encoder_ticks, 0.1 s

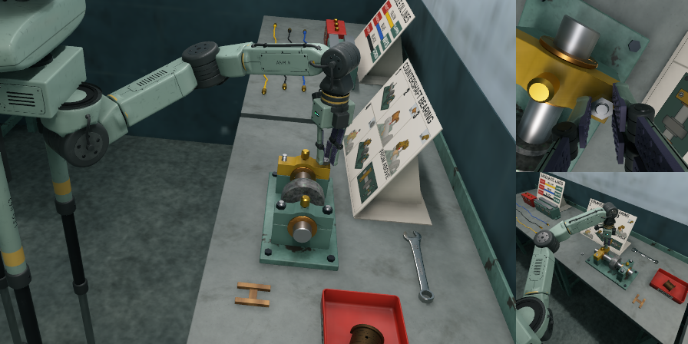R joints -50 105 79 75 -102 -104 34, 799 106 987, 0 0 -100, 88 47 0, 19. Torso joints 618. Base. Camera 683 -1016 1651, -3 84 -55, 99 8 6
1483,3245,2947,2901,884,865,2432,19,618,0,0,2048

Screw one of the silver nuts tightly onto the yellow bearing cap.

1485,3231,2930,2902,900,852,2771,10,618,0,0,2048
